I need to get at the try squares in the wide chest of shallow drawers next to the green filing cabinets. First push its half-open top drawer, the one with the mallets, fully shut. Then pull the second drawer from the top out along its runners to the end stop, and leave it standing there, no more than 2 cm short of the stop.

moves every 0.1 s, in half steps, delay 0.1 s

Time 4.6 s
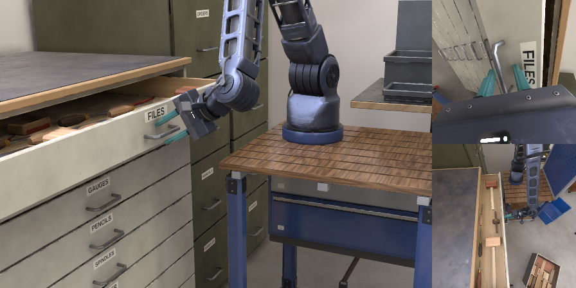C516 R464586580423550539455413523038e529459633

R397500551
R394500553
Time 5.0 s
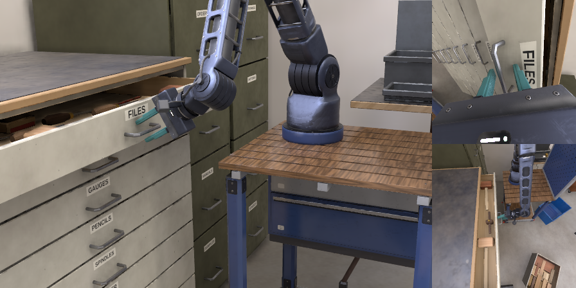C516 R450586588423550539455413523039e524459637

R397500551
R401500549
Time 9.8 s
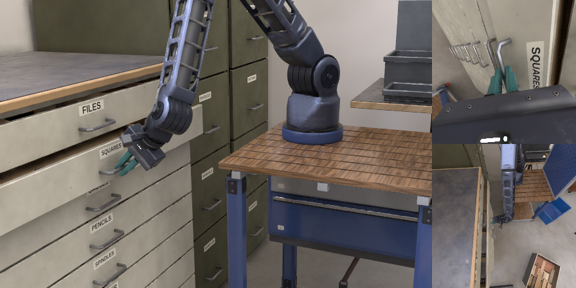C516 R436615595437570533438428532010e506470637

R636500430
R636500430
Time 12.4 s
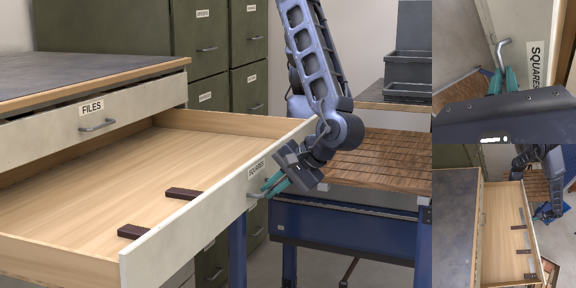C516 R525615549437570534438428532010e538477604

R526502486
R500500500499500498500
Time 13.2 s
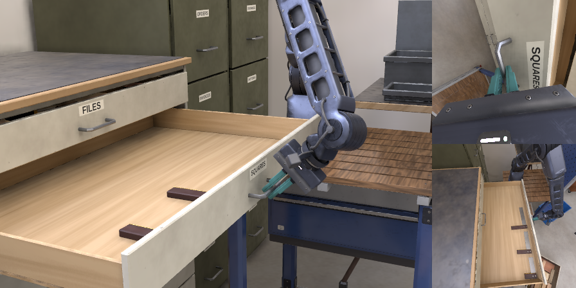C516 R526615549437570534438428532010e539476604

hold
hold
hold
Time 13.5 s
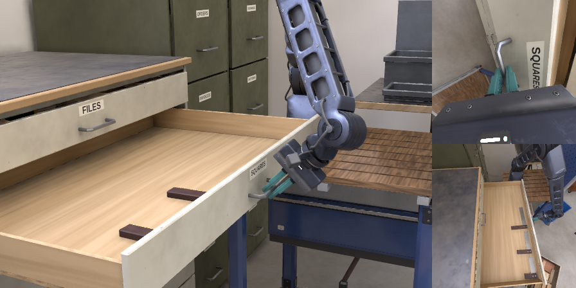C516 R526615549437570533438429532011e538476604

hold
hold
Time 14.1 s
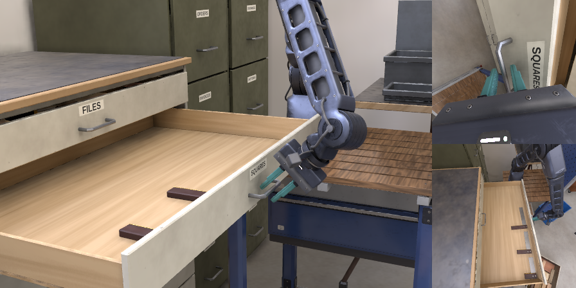C516 R526615549437570533437429532028e538476604

R543452478
R556436472500500500540
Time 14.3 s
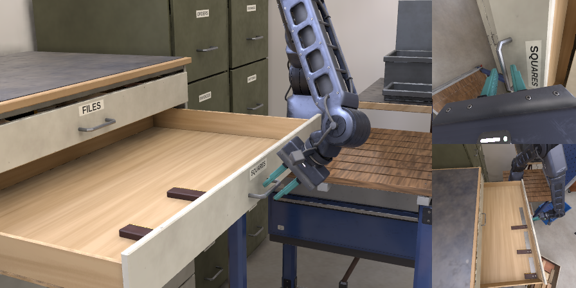C516 R528614548437571533437429532028e539476604

R561430469500500500540
R557436471500500500540
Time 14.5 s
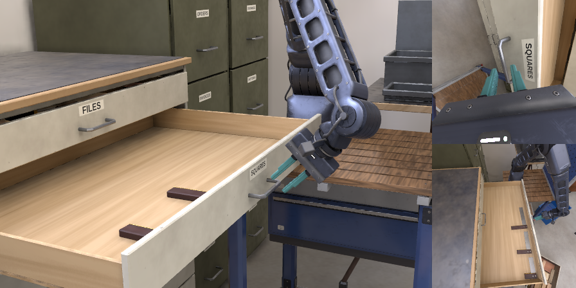C516 R534607545437571533437429532028e542474605

R544450477500500500540
R533464484500500500523
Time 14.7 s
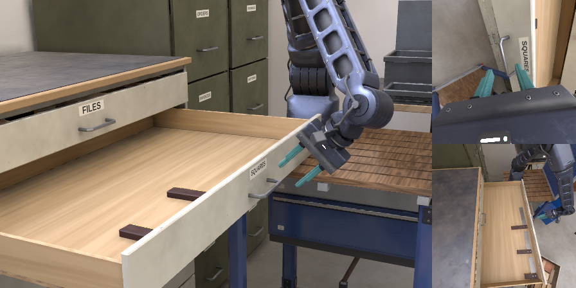C516 R538601542437571533437429532058e545472606

R518480491
hold
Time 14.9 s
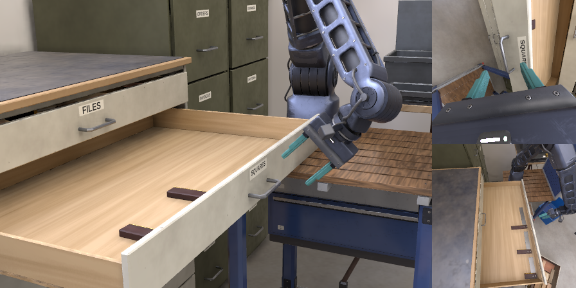C516 R541598541437571533437429532070e547471607

hold
hold
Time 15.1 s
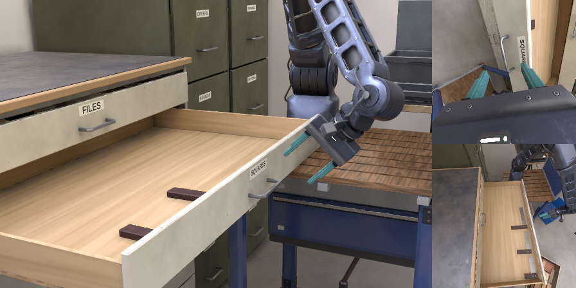C516 R542598540437571533437429532070e547470607

hold
hold
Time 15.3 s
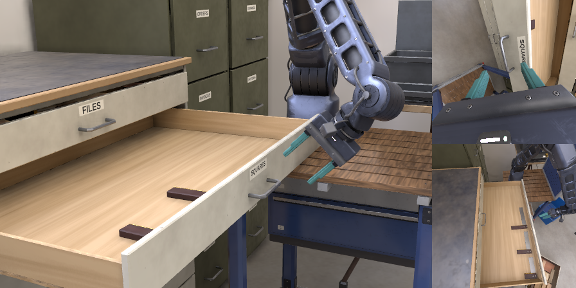C516 R542598540437571533437429532070e547470607

hold
hold
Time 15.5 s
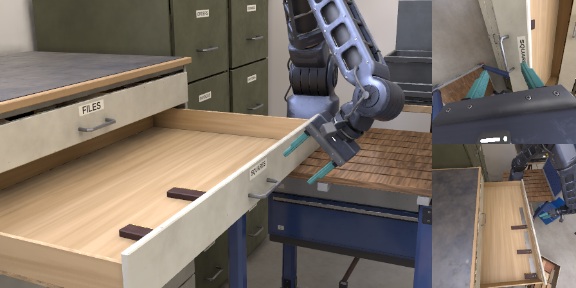C516 R542598540437571533437429532070e547470607

hold
hold
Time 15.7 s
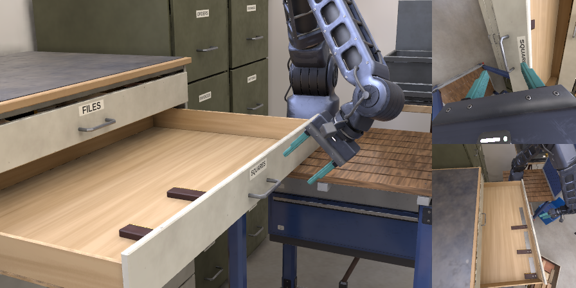C516 R542598540437571533437429532070e547470607

done
